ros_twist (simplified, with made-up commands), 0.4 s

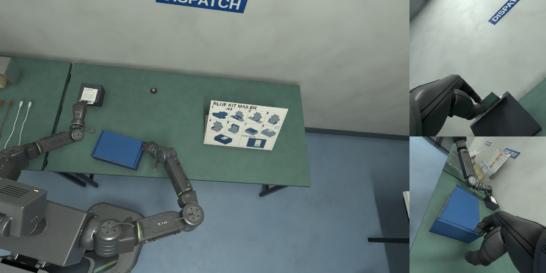R 480 -183 945, 3 8 -100, 37 93 9, 40, tips 13 13 105, 18 66 106, 3 66 105, -11 66 102, -23 68 92. L 672 259 892, 84 19 -50, -49 -11 -87, 0, tips 13 -35 103, 14 -43 105, 5 -37 55, -8 -34 49, -18 -34 44. Base. Camera 139 -413 2227, 38 -1 -93, 26 -96 12

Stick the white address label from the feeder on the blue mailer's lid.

right_twist: {linear: {x: -0.001, y: 0.000, z: 0.000}, angular: {x: 0.00, y: 0.00, z: 0.00}}
right_gripper: {position: 0.039}
right_thumb: {thumb_x: 0.000, thumb_y: 0.000, thumb_z: 0.000}
right_index: {index_x: 0.000, index_y: 0.000, index_z: 0.000}
right_middle: {middle_x: 0.000, middle_y: 0.000, middle_z: 0.000}
right_ring: {ring_x: 0.000, ring_y: 0.000, ring_z: 0.000}
right_little: {little_x: 0.000, little_y: 0.000, little_z: 0.000}
left_twist: {linear: {x: -0.020, y: -0.005, z: 0.114}, angular: {x: 0.00, y: 0.00, z: 0.00}}
left_gripper: {position: 0.000}
left_thumb: {thumb_x: 0.000, thumb_y: 0.000, thumb_z: 0.000}
left_index: {index_x: 0.000, index_y: 0.000, index_z: 0.000}
left_middle: {middle_x: 0.000, middle_y: -0.002, middle_z: -0.003}
left_ring: {ring_x: 0.000, ring_y: -0.002, ring_z: -0.003}
left_little: {little_x: -0.001, little_y: -0.003, little_z: -0.001}
cmd_vel: {linear: {x: 0.000, y: 0.000}, angular: {z: 0.000}}
